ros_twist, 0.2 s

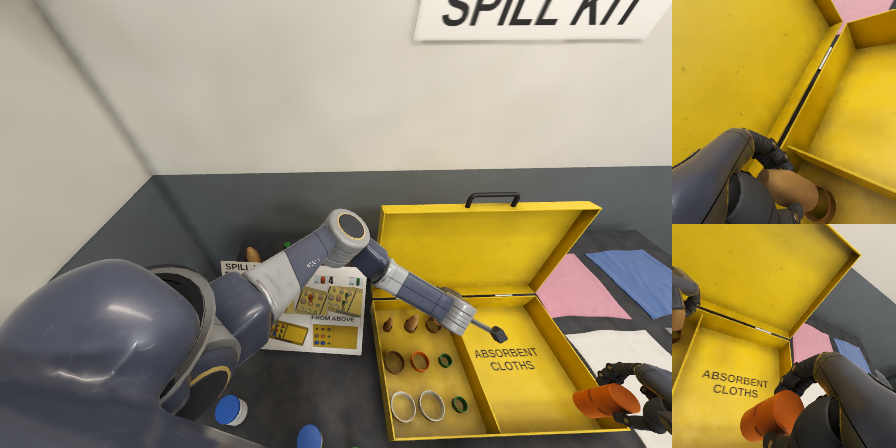R 397 -378 287, 0 0 -100, 100 9 0, 35, tips 15 20 124, 24 71 125, 5 70 125, -10 43 56, -22 42 51. L 519 -118 108, 0 -1 -100, -100 9 0, 30, tips 15 -25 124, 24 -70 125, 7 -70 125, -10 -42 56, -22 -42 51. Base. Head 28 45. Camera 106 36 796, 62 33 -71, 47 -88 0

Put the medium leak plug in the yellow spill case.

right_twist: {linear: {x: 0.000, y: 0.000, z: 0.000}, angular: {x: 0.00, y: 0.00, z: 0.00}}
right_gripper: {position: 0.020}
right_thumb: {thumb_x: 0.000, thumb_y: 0.000, thumb_z: 0.000}
right_index: {index_x: 0.000, index_y: 0.000, index_z: 0.000}
right_middle: {middle_x: 0.000, middle_y: 0.000, middle_z: 0.000}
right_ring: {ring_x: 0.000, ring_y: 0.000, ring_z: 0.000}
right_little: {little_x: 0.000, little_y: 0.000, little_z: 0.000}
left_twist: {linear: {x: 0.001, y: 0.003, z: -0.005}, angular: {x: 0.00, y: 0.00, z: 0.00}}
left_gripper: {position: 0.015}
left_thumb: {thumb_x: 0.000, thumb_y: 0.000, thumb_z: 0.000}
left_index: {index_x: 0.000, index_y: 0.000, index_z: 0.000}
left_middle: {middle_x: 0.000, middle_y: 0.000, middle_z: 0.000}
left_ring: {ring_x: 0.000, ring_y: 0.000, ring_z: 0.000}
left_little: {little_x: 0.000, little_y: 0.000, little_z: 0.000}
cmd_vel: {linear: {x: 0.000, y: 0.000}, angular: {z: 0.00}}
head: {pan: 0.00, tilt: 0.00}
